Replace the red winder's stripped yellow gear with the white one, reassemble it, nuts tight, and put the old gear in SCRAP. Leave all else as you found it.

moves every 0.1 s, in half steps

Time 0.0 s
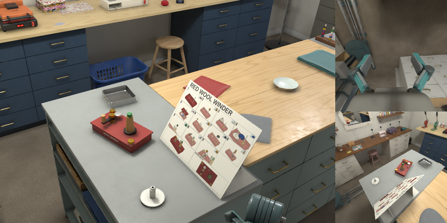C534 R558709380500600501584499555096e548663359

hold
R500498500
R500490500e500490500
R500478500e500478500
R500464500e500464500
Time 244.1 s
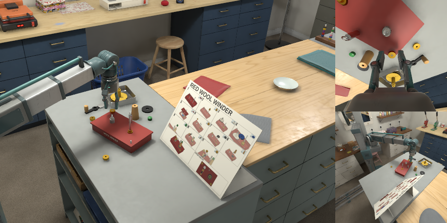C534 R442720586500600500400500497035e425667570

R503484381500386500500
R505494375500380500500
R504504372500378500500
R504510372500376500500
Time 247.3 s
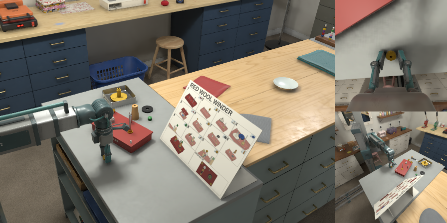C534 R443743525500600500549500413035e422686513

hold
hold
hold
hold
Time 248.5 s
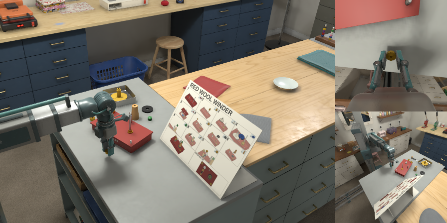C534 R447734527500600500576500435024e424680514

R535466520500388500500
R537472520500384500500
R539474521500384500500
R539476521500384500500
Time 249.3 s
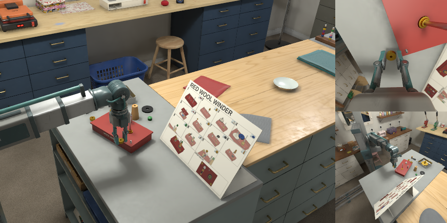C534 R459726534500600500581500559024e437672522

R537484520501382498500
R537486520501384498500
R536490519500388500500
R531494518500398500500
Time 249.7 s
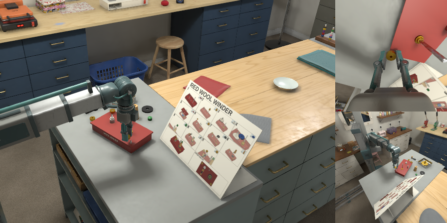C534 R465724537500600500527500596024e443670525

R525500513500422500500
R516504509500448500500
R509504504500472500500
hold
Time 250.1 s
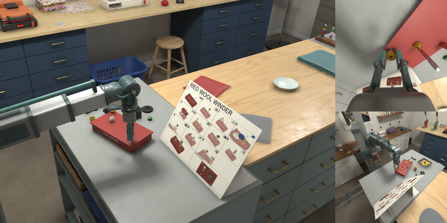C534 R468724539500600500497500600024e446670527

hold
R500500500
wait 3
R500506500
R500512500
R500514500
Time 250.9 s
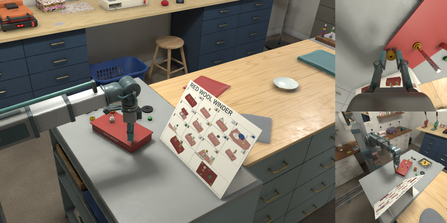C534 R468725539500600500496500600024e446671527

R500514500
R500512500
R500510500
R500510500
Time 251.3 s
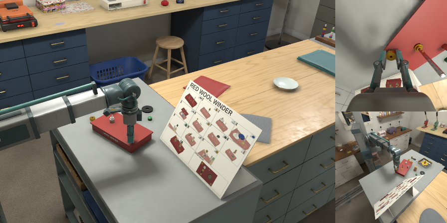C534 R468727539500600500497500600024e446673527

R500508500
R500510500
R500512500
R500512500
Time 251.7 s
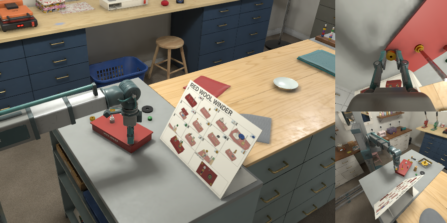C534 R468729539500600500497500600024e446674527

R500510500
R500506500
hold
hold
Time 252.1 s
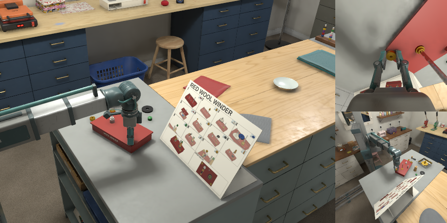C534 R468730539500600500496500600024e446675527

R501502498500550500500
R501502498500600500500
R501502498500638500500
R501502498500650500500
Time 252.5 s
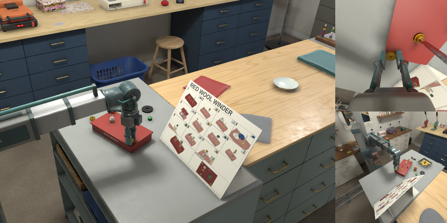C534 R468730539500600500548500588024e446675527

R501502498500654500500
R501502498500654500500
R501502498500654500500
R501502498500656500500
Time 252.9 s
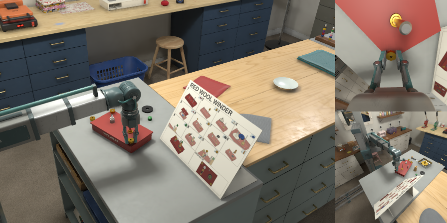C534 R468730539500600500598500519024e447675527

R501502498500656500500
R501502498500656500500
R500502497500654500500
R498502499500654500500
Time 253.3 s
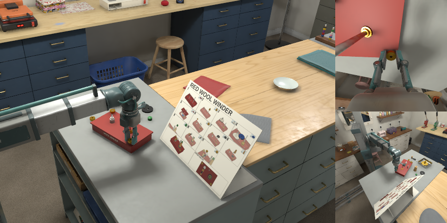C534 R468730539500600501576500435024e447675527

R498502499499656502500
R498502499499656502500
R498502499499656502500
R498502499500654500500
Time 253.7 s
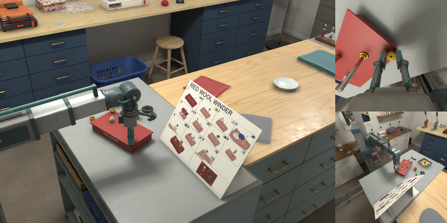C534 R468730539500600500497500400024e447675527

R498502499500654500500
R498502499500654500500
R500502500500654500500
R500502500500654500500
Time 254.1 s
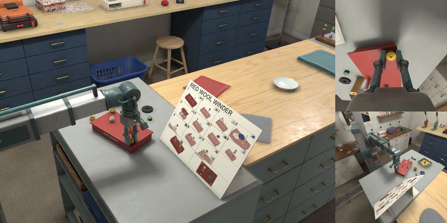C534 R468730539500600500421500439024e446675527

R500502500500654500500
R500502500500654500500
R500502500500654500500
R500502500500646500500
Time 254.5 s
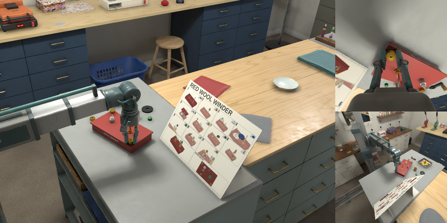C534 R468730539500600500403500524024e446675527

R500502500500606500500
hold
hold
hold
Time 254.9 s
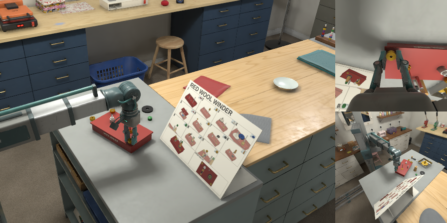C534 R468730539500600500417500556024e446675527

hold
hold
R500502500500498500510
R500502500500490500500
R500502500500450500500
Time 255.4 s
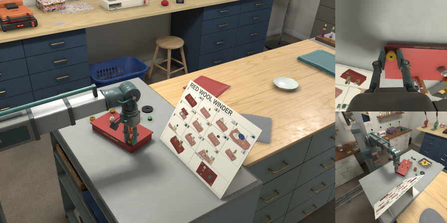C534 R468731539500600500417500555033e446675527

R500500500500404500500
R500500500500368500500
R502500501500352500500
R500500500500348500500
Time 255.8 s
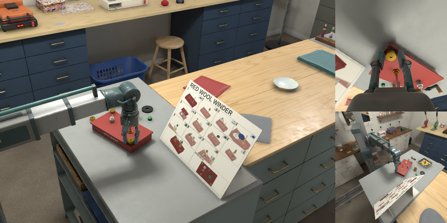C534 R468731539500600500400500494034e446676527

R500500500500346500500
R500500500500346500500
R500500500500346500500
R500500500499346502500
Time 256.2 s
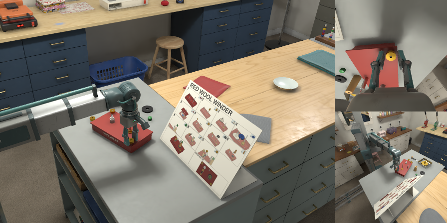C534 R468731539500600500442500419034e446676527

R500500500499346502500
R500500500500346500500
R500500500500348500500
R500500500500348500500
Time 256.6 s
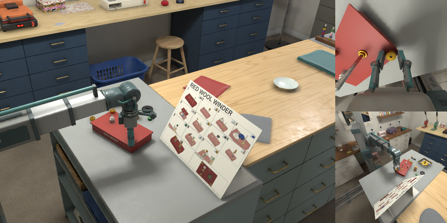C534 R468731539500600500526500404034e446676527

R500500500500346500500
R500500500500346500500
R500500500500346500500
R500500500500346500500
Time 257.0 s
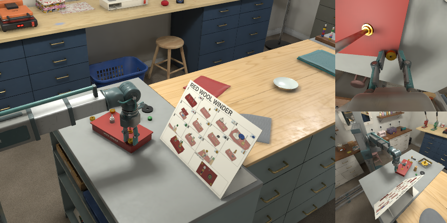C534 R468731539500600500592500460034e446676527

R500500500500346500500
R500500500500346500500
R500500500500348500500
R500500500500348500500
